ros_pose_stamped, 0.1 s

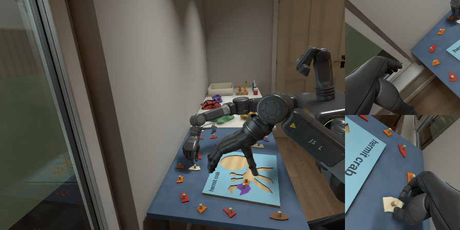R 628 2 48, 0 0 -100, 26 97 0, 12, tips 15 27 124, 15 66 125, 6 43 74, -10 40 66, -21 39 60. L 420 420 282, 0 0 -100, -98 19 0, 96, tips 15 12 123, 21 -106 124, 4 -106 125, -13 -107 122, -28 -104 102. Base. Camera 407 981 639, 29 -91 -30, -96 -27 -11
right_pose: {position: {x: 0.6278, y: 0.0016, z: 0.0482}, orientation: {x: 0.131, y: 0.991, z: 0.000, w: 0.001}}
right_gripper: {position: 0.0125}
right_thumb: {thumb_x: 0.0151, thumb_y: 0.0273, thumb_z: 0.1243}
right_index: {index_x: 0.0149, index_y: 0.0662, index_z: 0.1250}
right_middle: {middle_x: 0.0061, middle_y: 0.0433, middle_z: 0.0737}
right_ring: {ring_x: -0.0099, ring_y: 0.0404, ring_z: 0.0658}
right_little: {little_x: -0.0210, little_y: 0.0390, little_z: 0.0597}
left_pose: {position: {x: 0.4200, y: 0.4202, z: 0.2820}, orientation: {x: -0.635, y: 0.773, z: 0.000, w: 0.000}}
left_gripper: {position: 0.0960}
left_thumb: {thumb_x: 0.0151, thumb_y: 0.0120, thumb_z: 0.1231}
left_index: {index_x: 0.0211, index_y: -0.1057, index_z: 0.1242}
left_middle: {middle_x: 0.0040, middle_y: -0.1062, middle_z: 0.1253}
left_ring: {ring_x: -0.0125, ring_y: -0.1069, ring_z: 0.1215}
left_little: {little_x: -0.0281, little_y: -0.1044, little_z: 0.1022}
base: {forward: 0.0000, left: 0.0000, turn_left: 0.000}

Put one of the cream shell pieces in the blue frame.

right_pose: {position: {x: 0.6280, y: 0.0014, z: 0.0457}, orientation: {x: 0.131, y: 0.991, z: 0.000, w: 0.002}}
right_gripper: {position: 0.0120}
right_thumb: {thumb_x: 0.0149, thumb_y: 0.0274, thumb_z: 0.1243}
right_index: {index_x: 0.0147, index_y: 0.0657, index_z: 0.1249}
right_middle: {middle_x: 0.0058, middle_y: 0.0431, middle_z: 0.0734}
right_ring: {ring_x: -0.0100, ring_y: 0.0403, ring_z: 0.0655}
right_little: {little_x: -0.0206, little_y: 0.0390, little_z: 0.0598}
left_pose: {position: {x: 0.4200, y: 0.4203, z: 0.2818}, orientation: {x: -0.635, y: 0.773, z: 0.000, w: 0.000}}
base: {forward: -0.0001, left: -0.0002, turn_left: 0.000}
